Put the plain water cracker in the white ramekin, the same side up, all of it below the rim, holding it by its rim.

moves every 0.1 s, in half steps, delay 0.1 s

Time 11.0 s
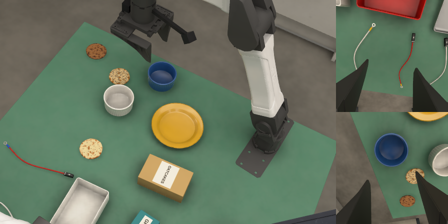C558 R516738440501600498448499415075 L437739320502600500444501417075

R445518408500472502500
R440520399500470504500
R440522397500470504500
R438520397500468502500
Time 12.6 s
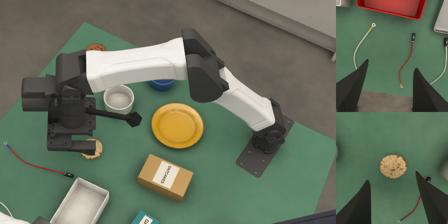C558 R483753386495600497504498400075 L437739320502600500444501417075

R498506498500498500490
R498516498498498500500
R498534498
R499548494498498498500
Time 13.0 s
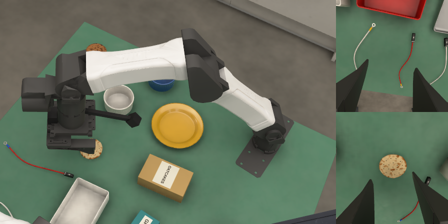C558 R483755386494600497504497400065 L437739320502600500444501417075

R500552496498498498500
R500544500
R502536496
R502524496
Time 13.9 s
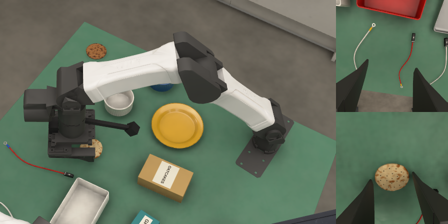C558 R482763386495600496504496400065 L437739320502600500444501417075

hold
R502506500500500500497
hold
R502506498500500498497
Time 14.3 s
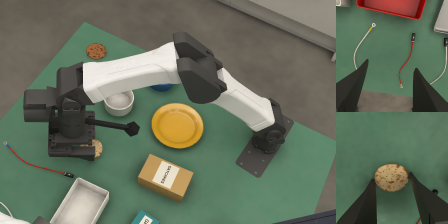C558 R482763386494600496505496400058 L437739320502600500444501417075

hold
R502504500500500498497
R502504500
hold
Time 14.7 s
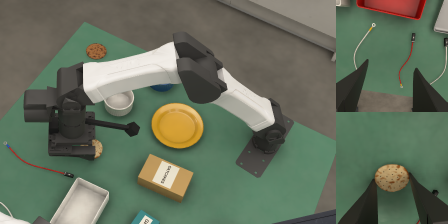C558 R482763386495600496505496400054 L437739320502600500444501417075

R502506500500500498496
R502506500500500498509
R502504500
hold
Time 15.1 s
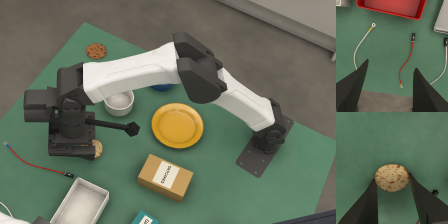C558 R482764386495600496505496400054 L437739320502600500444501417075

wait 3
R502486500
R502464502
R503436508500506498500
R508420521500514498500
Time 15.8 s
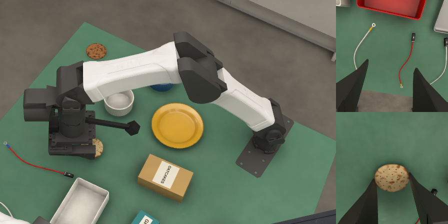C558 R483760386496600496504496400054 L437739320502600500444501417075

R524426555498522498500
R539442589498528498500
R547462611498532498500
R550480614500534498500
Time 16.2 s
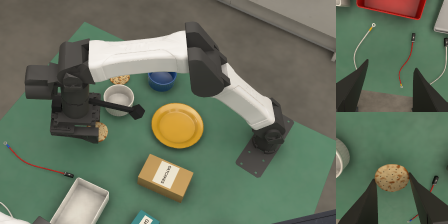C558 R487750396497600496492496400054 L437739320502600500444501417075

R549494604500530496500
R545502587498524496500
R533510566498516498500
R523516547500510500500
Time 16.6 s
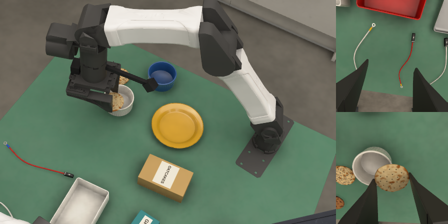C558 R495749415499600496474496403054 L437739320502600500444501417075

R513514528500506500500
hold
hold
R500498502
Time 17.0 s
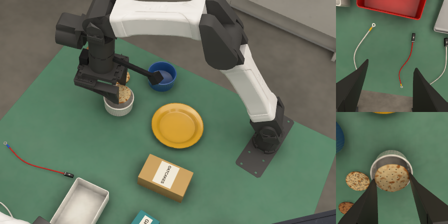C558 R497751418500600496472496404054 L437739320502600500444501417075

hold
R498504502
R498512504502498504500
R498518504501498506500
R500522504
R498520502
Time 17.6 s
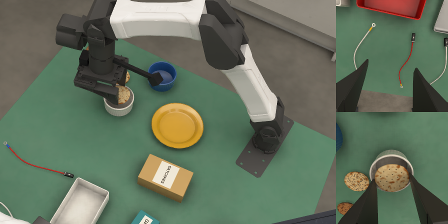C558 R497754418498600497472496404054 L437739320502600500444501417075

R498516502502500502500
R500512502
R502510504
hold
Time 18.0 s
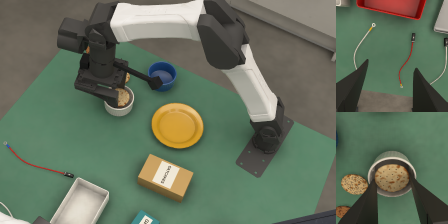C558 R496757418497600497472496404054 L437739320502600500444501417075

hold
R500502500500500500510
R500502502500500500504
hold
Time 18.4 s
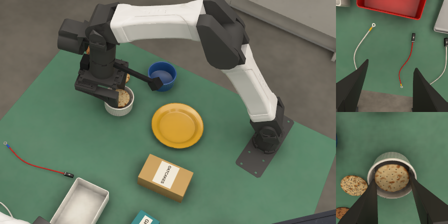C558 R497757418497600497472496404055 L437739320502600500444501417075

hold
hold
hold
R500502502500500500495
hold
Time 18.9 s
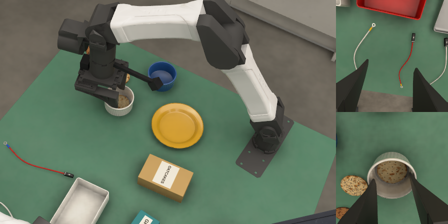C558 R497757418497600497472496404050 L437739320502600500444501417075

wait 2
R500496502
R500486502
R500474502
R500460504
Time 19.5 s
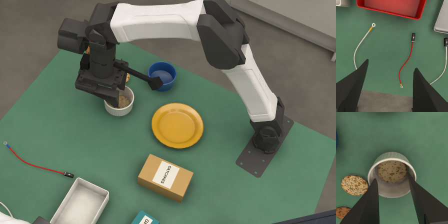C558 R497755418497600497472496404050 L437739320502600500444501417075

R500460504
R498470502
hold
hold
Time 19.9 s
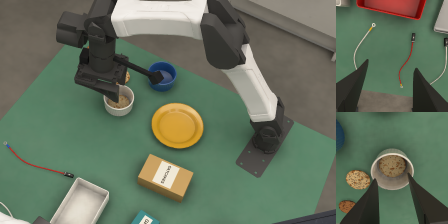C558 R497751418498600497472496404050 L437739320502600500444501417075

hold
R508480499502500504525
R521466496
R539450494502500504500
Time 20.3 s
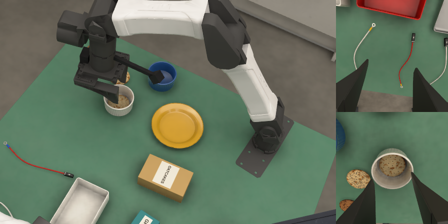C558 R498749418496600497472496404075 L437739320502600500444501417075

R549442489502500504500
R551446489502500504500
R543456490
R529474495500500502500
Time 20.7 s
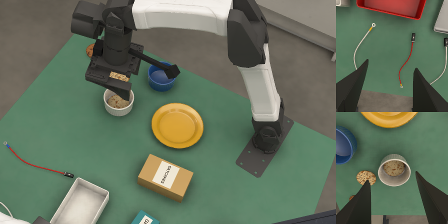C558 R505740417494600498472496404075 L437739320502600500444501417075

hold
hold
R504496500
hold
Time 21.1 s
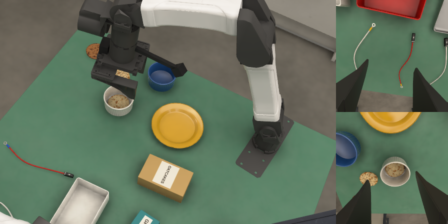C558 R507739416493600498472496404075 L437739320502600500444501417075

hold
hold
hold
hold
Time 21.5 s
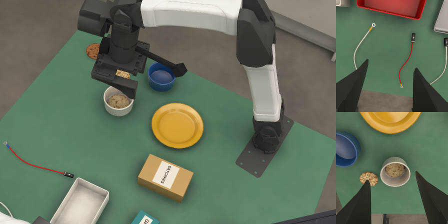C558 R507739416494600498472496404075 L437739320502600500444501417075

hold
hold
hold
hold
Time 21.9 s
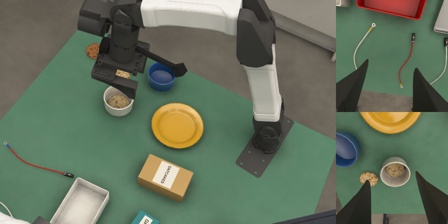C558 R507739416494600498472496404075 L437739320502600500444501417075

done
